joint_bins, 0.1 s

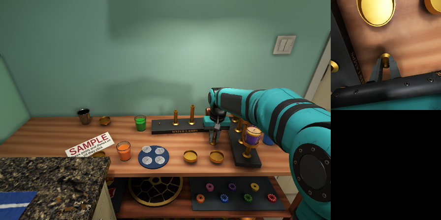R joints 2 7 106 0 67 2, 706 -26 23, 0 0 -100, 8 100 0, 17. Base. Camera 46 242 609, 85 -5 -53, -8 -100 -2

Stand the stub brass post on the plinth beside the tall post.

128 127 126 128 131 128 15 128 128 128
